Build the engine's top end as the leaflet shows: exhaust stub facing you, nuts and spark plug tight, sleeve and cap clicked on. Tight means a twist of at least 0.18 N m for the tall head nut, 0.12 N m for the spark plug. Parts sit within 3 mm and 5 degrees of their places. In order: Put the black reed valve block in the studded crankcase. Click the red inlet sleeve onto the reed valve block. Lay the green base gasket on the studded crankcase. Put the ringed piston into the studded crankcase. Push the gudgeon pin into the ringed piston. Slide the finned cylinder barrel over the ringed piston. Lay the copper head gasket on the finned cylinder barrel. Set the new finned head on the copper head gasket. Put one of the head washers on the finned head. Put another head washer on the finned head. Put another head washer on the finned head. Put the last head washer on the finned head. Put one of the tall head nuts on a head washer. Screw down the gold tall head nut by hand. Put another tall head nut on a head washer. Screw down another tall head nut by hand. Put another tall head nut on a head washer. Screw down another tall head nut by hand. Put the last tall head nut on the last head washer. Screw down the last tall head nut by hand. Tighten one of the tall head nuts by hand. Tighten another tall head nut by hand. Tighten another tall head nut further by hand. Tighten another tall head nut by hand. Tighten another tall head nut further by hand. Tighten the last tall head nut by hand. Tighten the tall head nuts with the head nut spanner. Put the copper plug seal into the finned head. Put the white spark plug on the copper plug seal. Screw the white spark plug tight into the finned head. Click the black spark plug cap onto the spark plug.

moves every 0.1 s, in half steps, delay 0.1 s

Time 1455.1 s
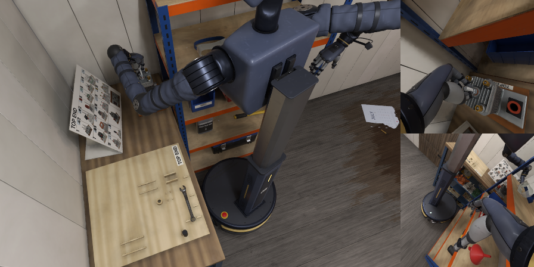C556 R648723490500600500412500453096t515488623i521606624m504606625r487607622l472604602e670623447 L416732507499600501459501409001t513466625i518445626m507455570r490460563l479459556e441695418

Li501515495
Lt502484496
Lt495498500i503502500
Lt493500499i505499499
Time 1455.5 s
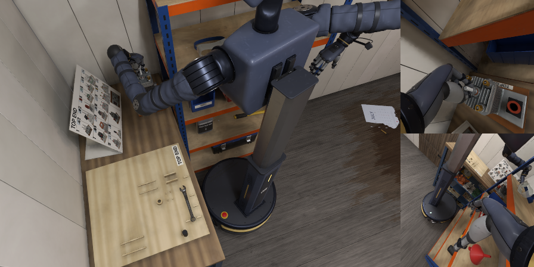C556 R648723490500600500412500453096t515488623i521606624m504606625r487607622l472604602e670623447 L416732507499600501459501409000t510465625i522447626m507455570r490460563l479459556e441695418

Li505498499
Lt499503499i501496499
Lt505506500i495494500
Lt510506500i490494500
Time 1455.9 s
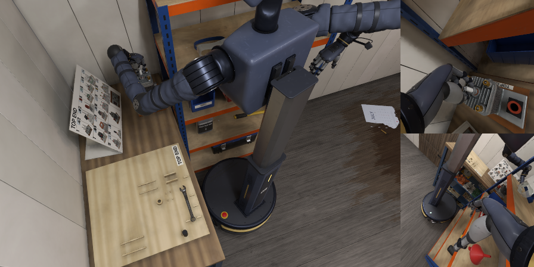C556 R648723490500600500412500453096t515488623i521606624m504606625r487607622l472604602e670623447 L415732507500600501459500409001t505466624i526444625m507455570r490460563l479459556e441695418

Lt510504500i490496500
Lt507498500i495502500
Lt503491498i499509498
Lt502485497i502515497
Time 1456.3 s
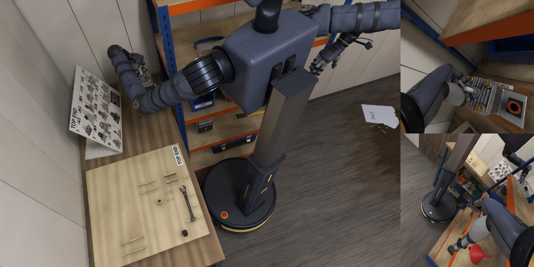C556 R648723490500600500412500453096t515488623i521606624m504606625r487607622l472604602e670623447 L416732507499600501459500409006t516469624i516441625m507455570r490460563l479459556e441695418

Lt498486496i502514496
Lt498487497
Lt498486496i502513495
Li503514495
L498502500t498485496
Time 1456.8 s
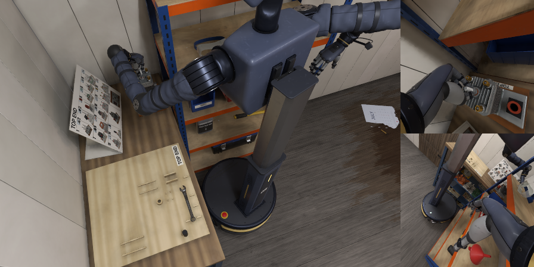C556 R649723490500600500412500453096t515488623i521606624m504606625r487607622l472604602e670623447 L416732507499600501459501409002t515467624i516444626m507455570r490460563l479459556e441695418

Li503514495
Lt499484496i503514495
hold
Lt501484496i501514495
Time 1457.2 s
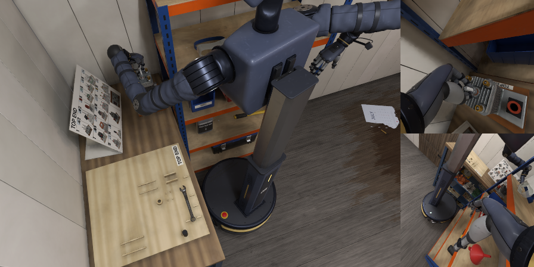C556 R649723490500600500412500453096t515488623i521606624m504606625r487607622l472604602e670623447 L416732507499600501459501409000t512466625i520445626m507455570r490460563l479459556e441694418

Lt495497500i502502500
Lt494499500i503500500
Lt493500499i504498500
Lt497502500i502497500
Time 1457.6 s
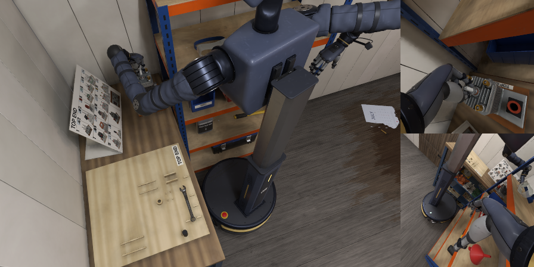C556 R648723490500600500412500453096t515488623i521606624m504606625r487607622l472604602e670623447 L415732507499600501459501409000t507464625i525447626m507455570r490460563l479459556e441694418

L500500500t503505500i497494500
Lt509506500i492494500
Lt511505500i489495500
Lt509501500i493500500
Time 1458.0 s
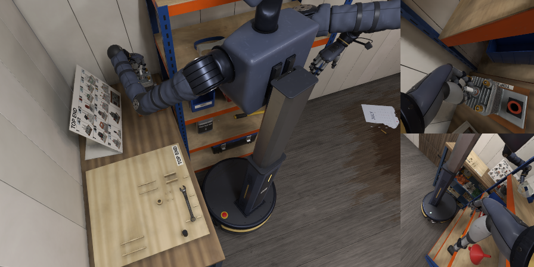C556 R648723490500600500412500453096t515488623i521606624m504606625r487607622l472604602e670623447 L415732507499600501459500409005t508468625i523441626m507455570r490460563l479459556e441695418

Lt504494499i497507499
Lt502487497i501513497
Lt501485496i502515496
Lt498487496
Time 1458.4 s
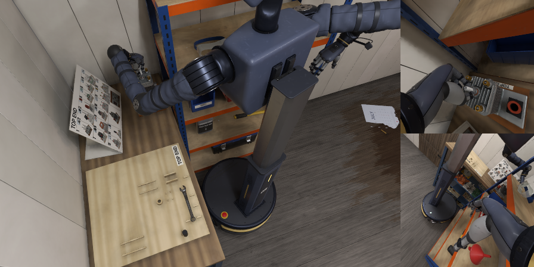C556 R648723490500600500412500453096t515488623i521606624m504606625r487607622l472604602e670623447 L415732507499600501459500409003t516467624i516444626m507455570r490460563l479459556e441695418

Lt498487496i503514495
Lt498486496
Lt498485496
Li502514495
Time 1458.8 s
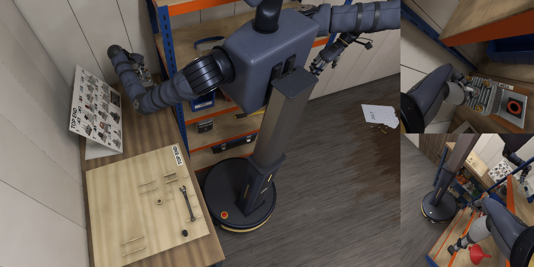C556 R649723490500600500412500453096t515488623i521606624m504606625r487607622l472604602e670623447 L416732507499600501459501409002t515467624i517445626m507455570r490460563l479459556e441695418

Lt499484496i502514495
Lt500484496i502514495
Li501515495
Lt501484496
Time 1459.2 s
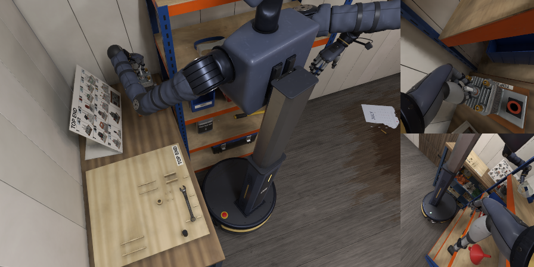C556 R648723490500600500412500453096t515488623i521606624m504606625r487607622l472604602e670623447 L416732507499600501459501409000t512466625i520445626m507455570r490460563l479459556e441695418

Lt494498499i503501499
Lt492500499i505499499
Li504498499
Lt500504500i500496500
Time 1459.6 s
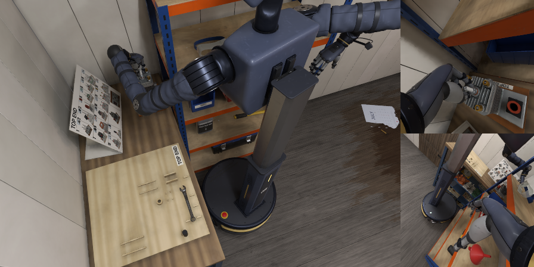C556 R648723490500600500412500453096t515488623i521606624m504606625r487607622l472604602e670623447 L415732507499600501459500409000t506465624i525447626m507455570r490460563l479459556e441695418

L500500500t507506500i494494500
Lt511506500i490494500
Lt510502500i491498500
Lt506497500i496503500
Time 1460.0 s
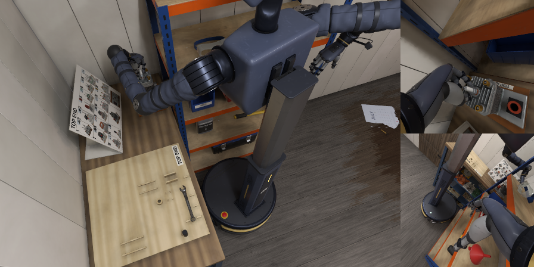C556 R648723490500600500412500453096t515488623i521606624m504606625r487607622l472604602e670623447 L415732507499600501459500409007t511470624i521440625m507455570r490460563l479459556e441695418

Lt503489498i500511498
Lt501485497i502515497
Lt498487496i502514496
Lt497487496
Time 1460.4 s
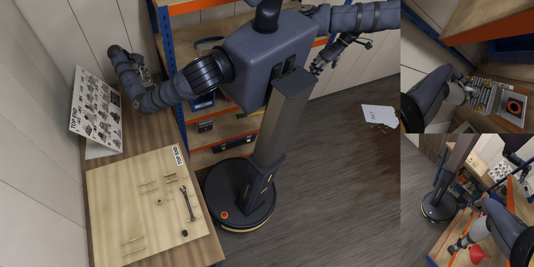C556 R648723490500600500412500453096t515488623i521606624m504606625r487607622l472604602e670623447 L415732507499600501459501409002t516467624i516444626m507455570r490460563l479459556e441695418

Lt498486496i503514495
hold
Lt499485496
Lt499484496i502514495
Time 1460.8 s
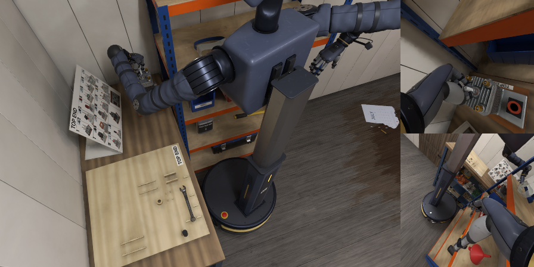C556 R648723490500600500412500453096t515488623i521606624m504606625r487607622l472604602e670623447 L416732507499600501459501409001t514466624i518445626m507455570r490460563l479459556e441695418

hold
Li500515495
Lt502484497
Lt495497500i502502500
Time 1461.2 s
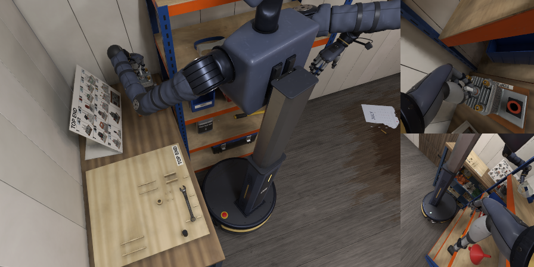C556 R648723490500600500412500453096t515488623i521606624m504606625r487607622l472604602e670623447 L415732507499600501459501409000t511465625i522446626m507455570r490460563l479459556e441695418

Lt493499499i505500499
Lt493500499i505499499
Lt498502499i501496499
Lt505506500i497492500
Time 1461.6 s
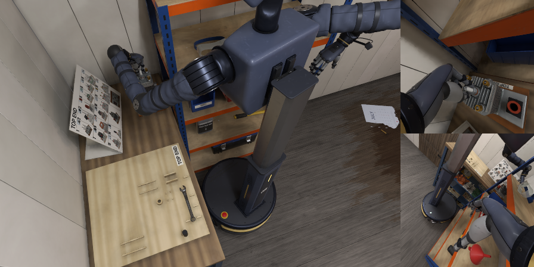C556 R648723490500600500412500453096t515488623i521606624m504606625r487607622l472604602e670623447 L416732507499600501459501409000t504464624i526449626m507455570r490460563l479459556e441695418

Lt510506500i492492499
Lt511505500i490494500
Lt508500500i494500500
Lt504492498i499508498
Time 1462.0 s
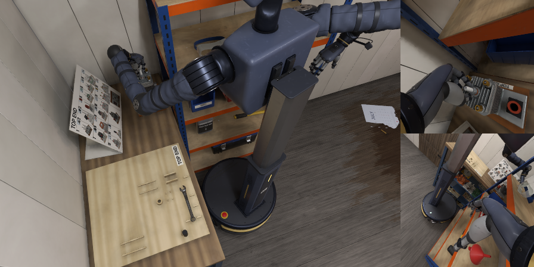C556 R648723490500600500412500453096t515488623i521606624m504606625r487607622l472604602e670623447 L415732507499600501459500409008t513470624i518440626m507455570r490460563l479459556e441695418

Lt502486497i502515497
Lt501485496i502515496
Lt498487497
Lt497487496
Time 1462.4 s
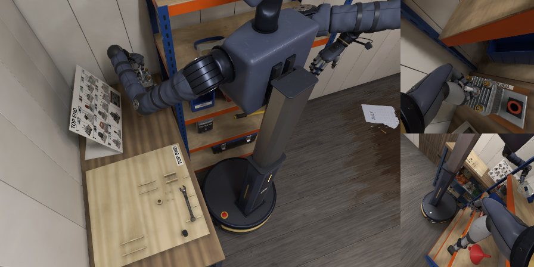C556 R648723490500600500412500453096t515488623i521606624m504606625r487607622l472604602e670623447 L415732507499600501459501409002t517467624i517444626m507455570r490460563l479459556e441695418

Lt498486496i503514495
Lt498486496
Lt499485496
Lt499485496
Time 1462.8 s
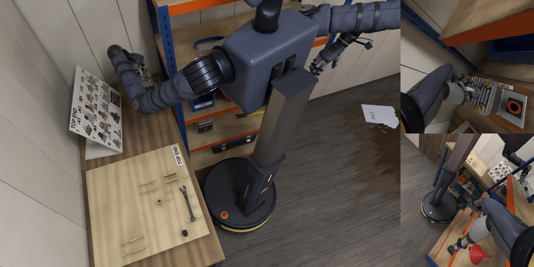C556 R648723490500600500412500453096t515488623i521606624m504606625r487607622l472604602e670623447 L416732507499600501459501409001t514466624i518445626m507455570r490460563l479459556e441695418

Lt499484496i501514495
Lt500484496
hold
Lt495500499i504500499
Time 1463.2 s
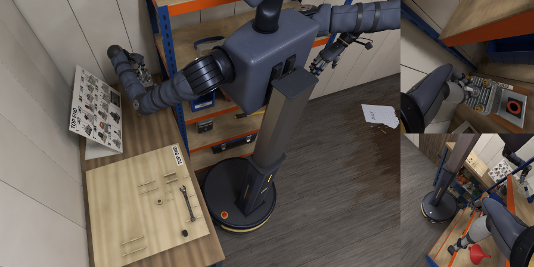C556 R649723490500600500412500453096t515488623i521606624m504606625r487607622l472604602e670623447 L416732507499600501459501409000t511465625i521446626m507455570r490460563l479459556e441695418

Lt493502499i505498499
Lt495502500i503497500
Lt501504500i498496500
Lt507505500i494495500
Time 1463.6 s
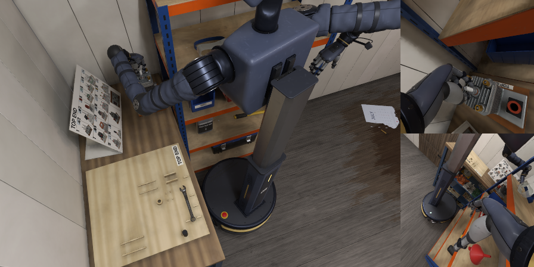C556 R648723490500600500412500453096t515488623i521606624m504606625r487607622l472604602e670623447 L415732507499600501459500409003t505467624i525443626m507455570r490460563l479459556e441695418

Lt510504500i491496500
Lt508501500i494499500
Lt504495499i497506499
Lt502488497i501513497
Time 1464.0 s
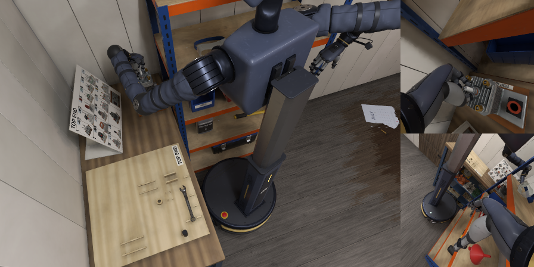C556 R648723490500600500412500453096t515488623i521606624m504606625r487607622l472604602e670623447 L415732507499600501459500409008t515471624i516440626m507455570r490460563l479459556e441695418

Lt501484496i502515496
Lt498487497i502514496
hold
Lt498487496
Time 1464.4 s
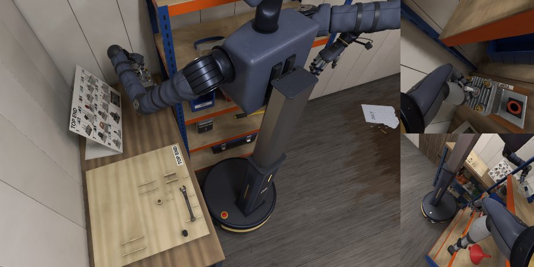C556 R648723490500600500412500453096t515488623i521606624m504606625r487607622l472604602e670623447 L416732507499600501459501409002t515467624i516444626m507455570r490460563l479459556e441695418

Li503514495
Lt499486496
hold
hold
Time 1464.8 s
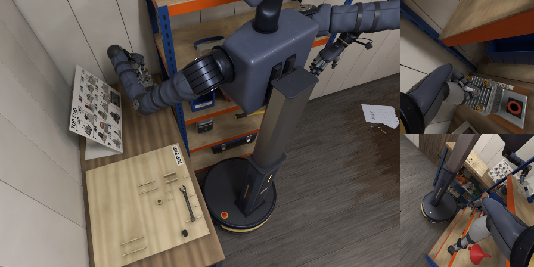C556 R648723490500600500412500453096t515488623i521606624m504606625r487607622l472604602e670623447 L416732507499600501459501409001t515466624i518444626m507455570r490460563l479459556e441695418

Lt499485496
Li502514495
Lt497500500i503500500
Lt496503500i503497500
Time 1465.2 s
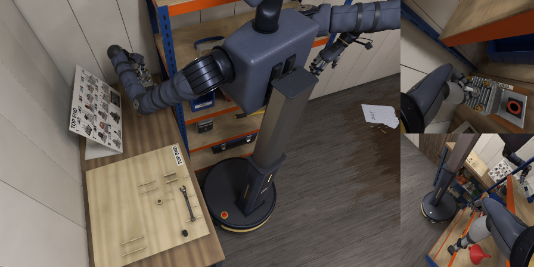C556 R649723490500600500412500453096t515488623i521606624m504606625r487607622l472604602e670623447 L415732507499600501459501409001t513466625i519444626m507455570r490460563l479459556e441695418

L500500500t497504499i502496499
Lt499503499i499497499
L500498500t503503500i497497500
Lt505502500i495498500
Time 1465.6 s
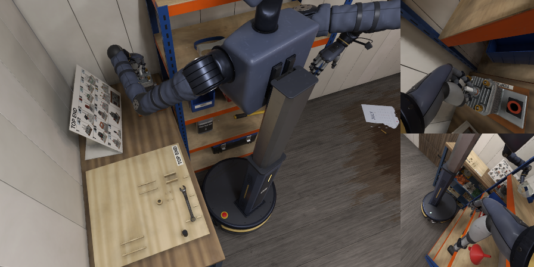C556 R648723490500600500412500453096t515488623i521606624m504606625r487607622l472604602e670623447 L415732507499600501459500409007t510470624i521441625m507455570r490460563l479459556e441695418

Lt505501500i495499500
Lt504497500i498503500
Lt502490498i501510498
Lt501485497i502515497
